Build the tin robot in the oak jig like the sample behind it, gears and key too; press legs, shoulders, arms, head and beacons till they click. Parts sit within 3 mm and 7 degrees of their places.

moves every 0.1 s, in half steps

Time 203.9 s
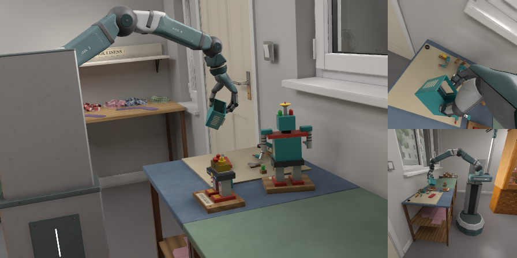C512 R521573670457589513590543502048t516514624i524577625m507577625e444487618

R498498460500534514500
R498498460498534513500
R498498460498534513500
R501498460498534513500
R499498458497534512500
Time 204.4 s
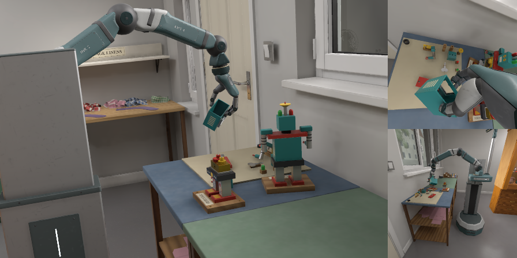C512 R521572660452584527580554473048t516514624i524577625m507577625e445485614

R498496460495534514500
R498496460495534514500
R497498462497534512500
R497498462495536511500
R496498459494536513500
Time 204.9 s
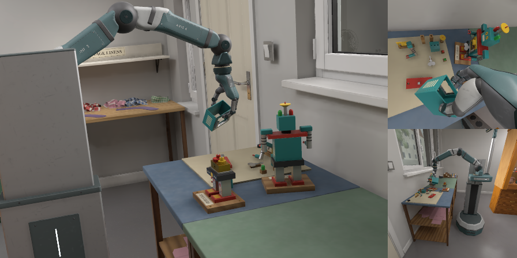C512 R520572650454580540559561447048t516514624i524577625m507577625e447484610

R495498461494534513500
R497498462494534513500
R497498462492534512500
R497498462492534512500
R495498461492534512500
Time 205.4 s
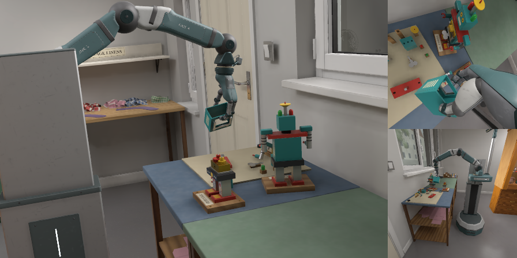C512 R520571639460578549531562428048t516514624i524577625m507577625e448485605

R496496463492534512500
R496496463490534510500
R496498463490534510500
R494498462490534510500
R496496463490534510500
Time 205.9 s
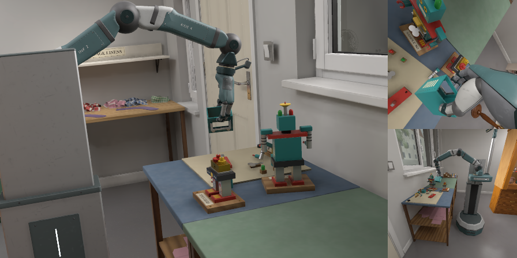C512 R519570629469579554499556417048t516514624i524577625m507577625e450485601

R496496463489534509500
R496496463488534511500
R496496463488532511500
R496496463488532511500
R496496463488532511500
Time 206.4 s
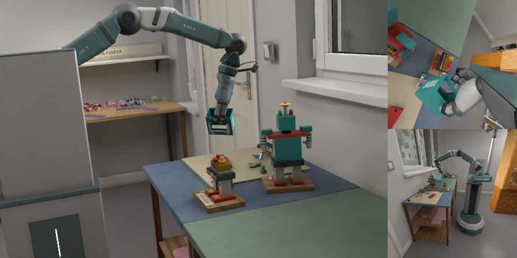C512 R518570618479582553467545417048t516514624i524577625m507577625e452486598

R496496463486532510500
R495498465485532512500
R496498466485532512500
R498496464483532510500
R496496463483532510500
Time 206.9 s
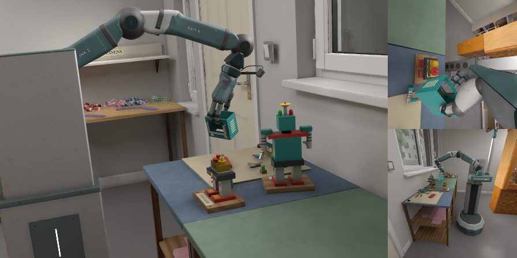C512 R518569608486588546439529426048t516514624i524577625m507577625e454490594

R498496464483532510500
R496496466482530512500
R496498466482530512500
R498496464483530510500
R498496467483528510500
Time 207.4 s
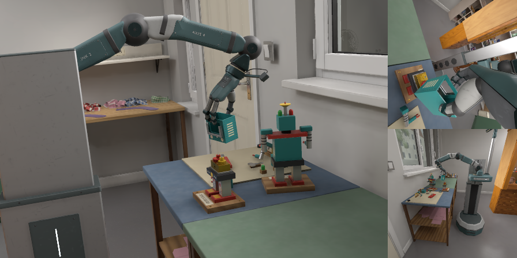C512 R517568598488593535418510444048t516514624i524577625m507577625e458495590

R498498474486522510500
R498500482490514508500
R498498492495508504500
hold
hold
hold
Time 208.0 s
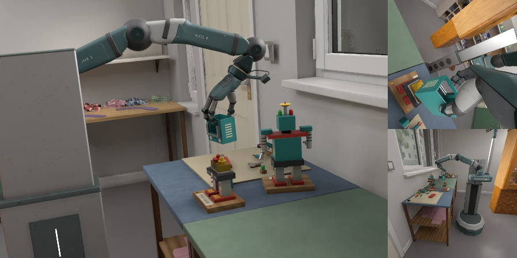C512 R517568594487595530412503452048t516514624i524577625m507577625e460498588

B501500500
Rt500517498 B510500500
B525500500
B539500500
B545500501
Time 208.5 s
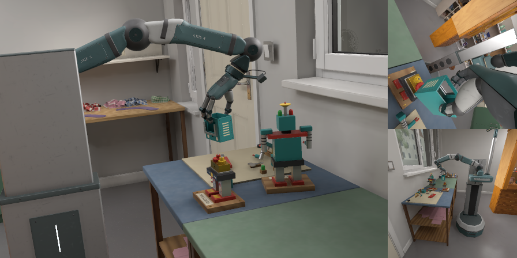C512 R514568603487594530413503452048t515514624i524577625m507577625e457498597

B541500501
B529500501
B513500499
B502500489
B498500471
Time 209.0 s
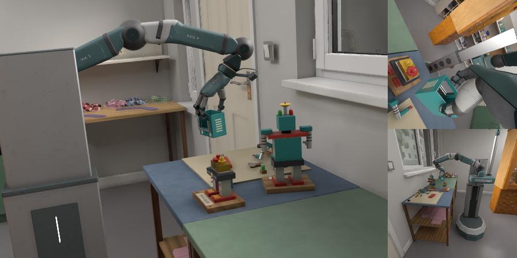C512 R511568615487595530412503452048t515514624i524577625m507577625e453498610

R501500496 B499500454
R499500497 B500500446
B501500447
B500500456
B500500473
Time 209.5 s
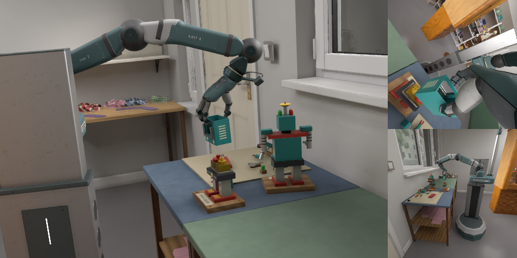C512 R513568590493594532405503469048t515514624i524577625m507577625e456499595

hold
R500498504
hold
hold
hold
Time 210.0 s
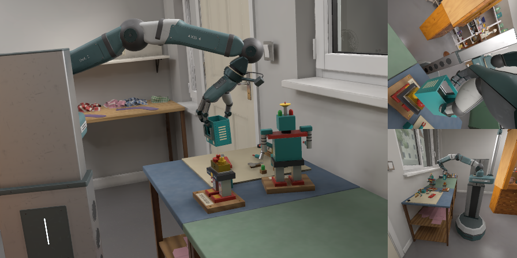C512 R513568588493595532405503470048t515514624i524577625m507577625e456498594

R498524506499500497500
R496548509497500497500
R496556509
R498552506498500499500
R499548502
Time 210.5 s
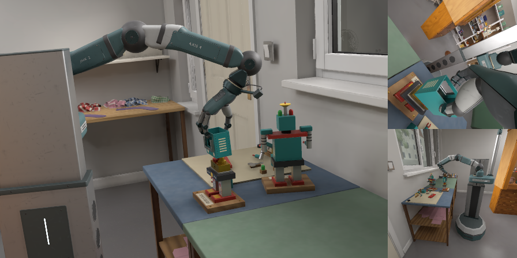C512 R513579590495595531405504471048t515514624i524577625m507577625e457500595

R500544500
R497540501
R497532501
R497522501
R497512501
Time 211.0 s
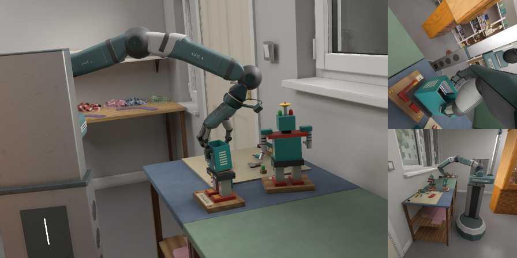C512 R512589590495595530405504471048t515514624i524577625m507577625e459505595

R497508501
R500506500
R501504498
R502504496
R502504494
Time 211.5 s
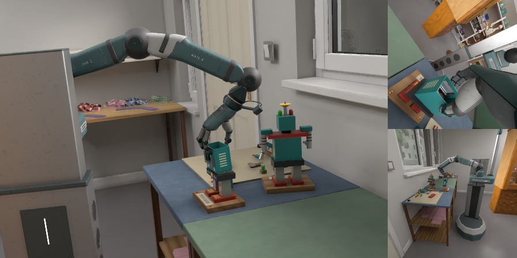C512 R512590590495595531404505471048t514514624i524577625m506577625e459505595

R502504494t503517498
R502504496500500500500
R502500501
R503500503
R503502503
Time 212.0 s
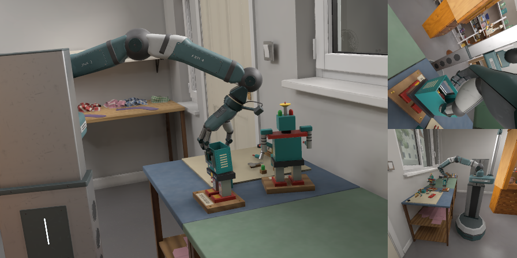C512 R513590590495595531404505471048t515514624i524577625m507577625e459506595

R504502502
R504502502
hold
hold
R497500501
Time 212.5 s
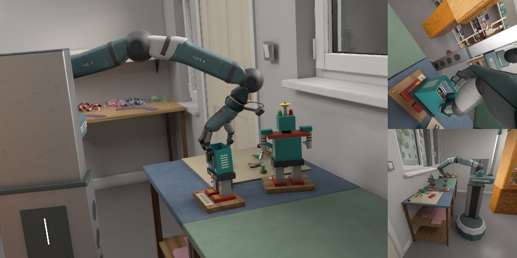C512 R513591590495595531404504471048t516514624i524577625m507577625e459507595

hold
R497500501
hold
R498500499
hold
hold
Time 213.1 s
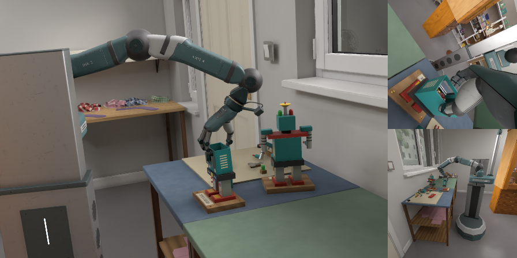C512 R513591590495595531404505471048t516514624i524577625m507577625e459506595

hold
Rt500509499i500496499m500496499
Rt500501500i500499500m500499500
Rt500498500i500502500m500502500
Rt500496500i500504500m500504500
R499500502t500495500i500507500m500507500
Rt499496500
Rt499499500
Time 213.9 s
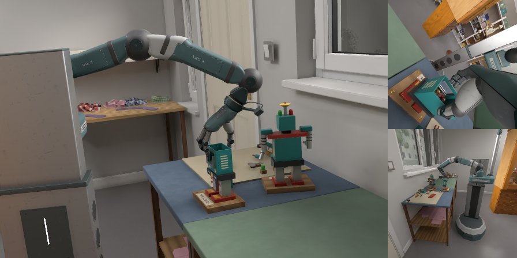C512 R513591590495595530404505471061t516507625i524584625m507584625e459506595

hold
R500490500t499502500
R500470500
R498460499
R498462499
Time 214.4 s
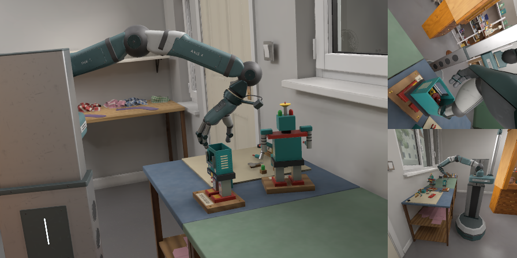C512 R513585590495595530404505471060t515509624i524584625m507584625e458503595

R500472500
hold
hold
hold
Ri499501500m500499500
Rt500495501i497506501m499489498
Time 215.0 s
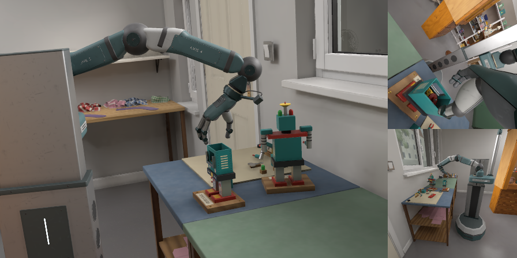C512 R513582590495595531404505471060t515509625i524585625m507584625e458502595

Rt500487500i495514500m498468479
Rt500482499i493518499m499462460
Rt500484498i493514498m501474456
Ri496508498m501490471
Rm501499488
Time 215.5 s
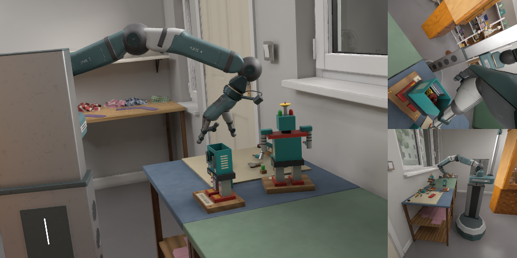C512 R513582590495595531404505471071t515489623i515605624m506544577e458502595

Rm500500495
hold
R496500509502496496500t500511501i500489501
R489502526505488489500i500488502
R483502541507482483500t500514501i500487501
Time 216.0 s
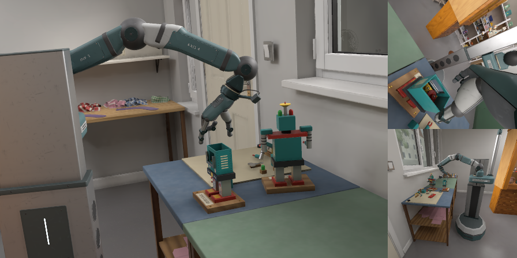C512 R512583594498595532407510465056t515498624i515595625m506544574e456498597

R478502549507476479500t500512500i500487500
R478502554509474478500t500505501i500494501
R479502552509472478500t501525498i501476498m500500498
R479504552507472477500t500506500i500494500m500499500
R479504552507472477500t502527495i502474495m500499498
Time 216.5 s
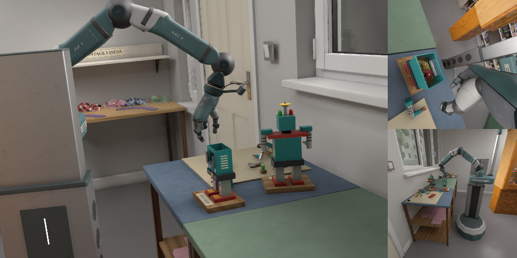C512 R506584609509591541423532445027t515518624i516575625m506544573e446481604

R479502550507472479500t499492500i499510500m500500501
R479502550507472479500t499490500
R479504550506472481500
R479504550506472481500t500493500
R480504548507470479500
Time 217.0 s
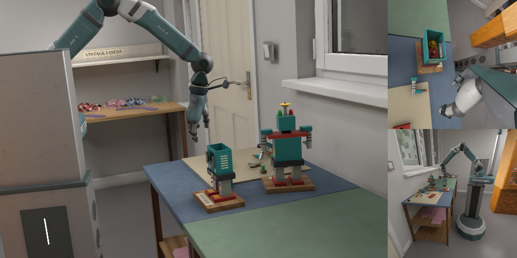C512 R501585623514586550448549430039t515510624i515584625m506544574e437471610

R480504548507470479500
R480504548506472481500
R482504549506472481500
R482504549506470481500
R480504548504470480500
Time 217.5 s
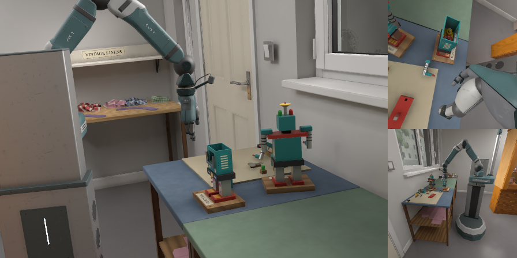C512 R496586637515580558480560423039t515509624i515584625m506544574e429465615

R480504548504470480500
R481504551504470480500
R481504551504472480500
R482504549504472480500
R481502551505470478500
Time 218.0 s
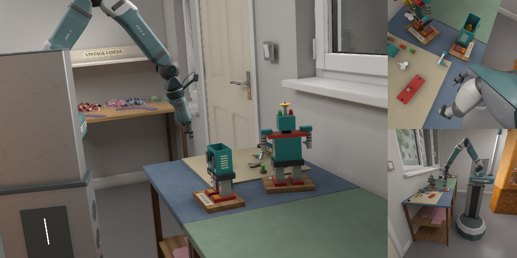C512 R490587651512575565513564424039t515510624i515584625m506544574e424462619

R480504553505470478500
R480504553504472480500
R481504551504472480500
R481504551502472479500
R482504553503472477500
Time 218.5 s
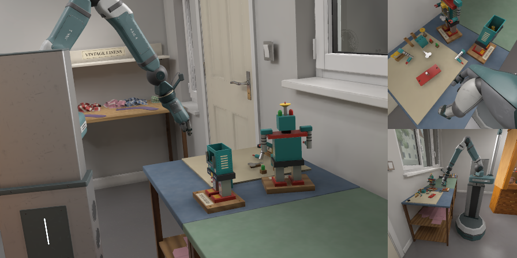C512 R485588664508571570546560434039t515509624i515584625m506544574e421461624

R482504555503472477500
R480504554503472477500
R478504554503472477500
R480504554503472477500
R480504554503474477500
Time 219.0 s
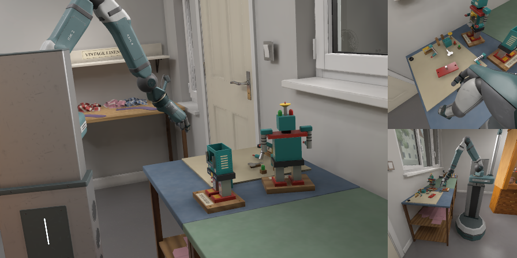C512 R480589679503568573573549452039t515509624i515584625m506544574e420463630

R480504554504474476500
R480504554504474476500
R479504556504474476500
R479506556504474476500
R479504556504474476500
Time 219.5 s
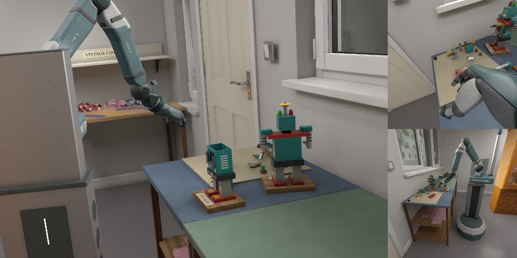C512 R475590694500565576592530474039t515509624i515584625m506544574e421467638

R479504556504476474500
R479504556504476474500
R478504558504476474500
R477504555504478474500
R480504548505482476500
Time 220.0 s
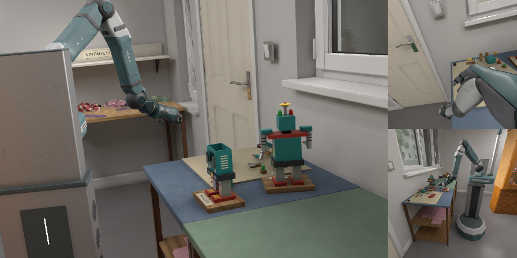C512 R469591709499563578600507496039t515509624i515584625m506544574e423474648

R485504537505486483500
R491502522502492490500
R496500509502496496500
hold
hold
R498500499500500500500
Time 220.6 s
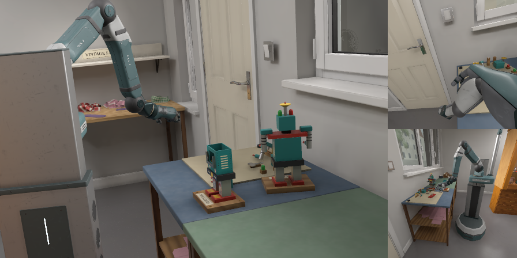C512 R468591713499561579600500501039t515510624i515584625m506544574e423477651

B500500504
R500500500 B500500518
R499500502 B500500537
B500500552
B500500557
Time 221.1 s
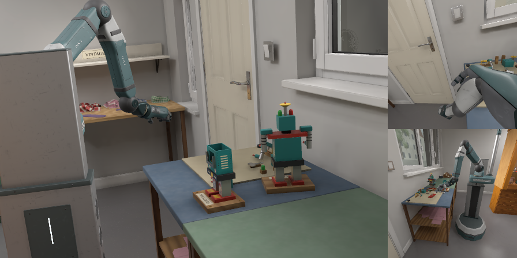C512 R455591721492561578599500511039t515510624i515584625m506544574e416477655

R498500499 B500500553
B500500543
R500500500 B500500526
B501500508
R503500500 B505500499
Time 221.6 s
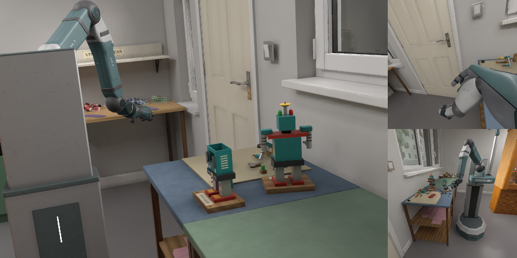C512 R437591730481561577597500524039t515510624i515584625m506544574e407477660

B512500498
B520500499
B526500500
B532500500
B538500501
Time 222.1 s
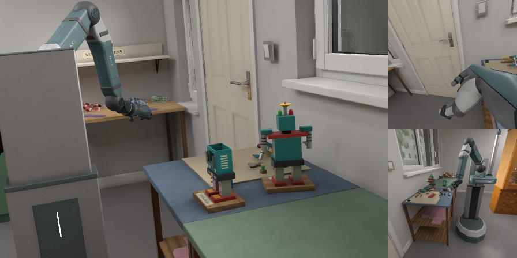C512 R434591740482561577597500523039t515510624i515584625m506544574e404477670

B544500501
B549500501
B553500501
B557500501
B562500501
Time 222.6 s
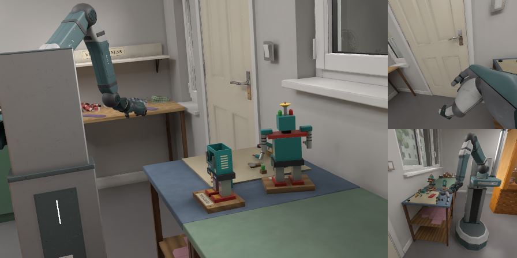C512 R426591767481561577597500524039t515510624i515584625m506544574e396477697

B566500501
B568500501
B569500501
B571500501
B573500501
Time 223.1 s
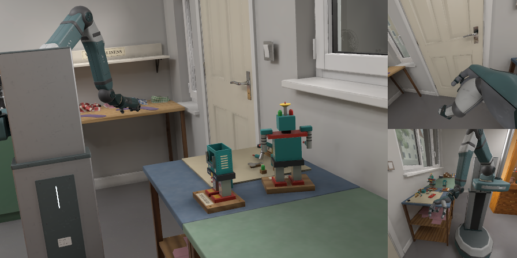C512 R414591802481561577597500524039t515510624i515584625m506544574e384477732

B573500501
B572500501
B570500501
B569500501
B567500501
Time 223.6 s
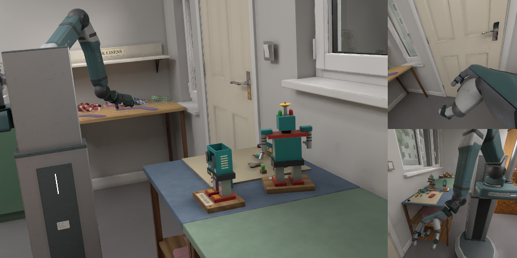C512 R401591840481562577597500524039t515510624i515584625m506544574e372477770

B564500501
B560500501
B556500501
B552500501
B547500500
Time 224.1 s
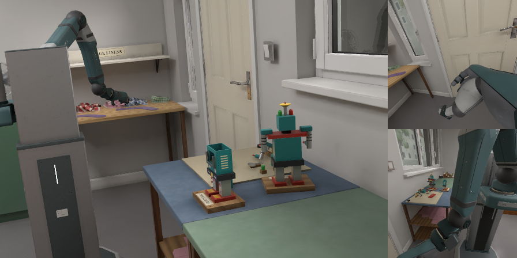C512 R391591871481562576597500525039t515510624i515584625m506544574e362477801

B541500500
B535500500
B529500501
B523500501
B516500500
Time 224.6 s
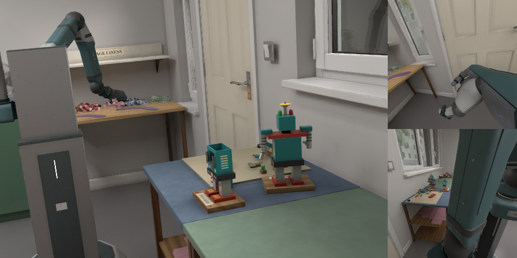C512 R385591888481562576597500525039t515510624i515584625m506544574e356477818

B509500500
B503500499
B500500495
B500500488
B500500481
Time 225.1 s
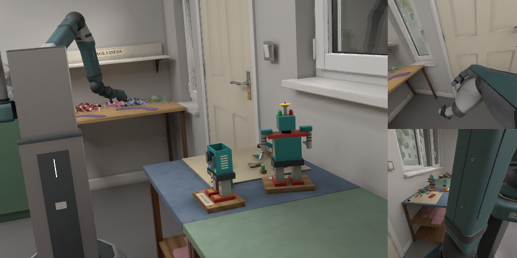C512 R386591890482561577597500523039t515510624i515584625m506544574e356477820

B500500474
R501500498 B500500468
B500500462
R502500501 B500500455
B500500449
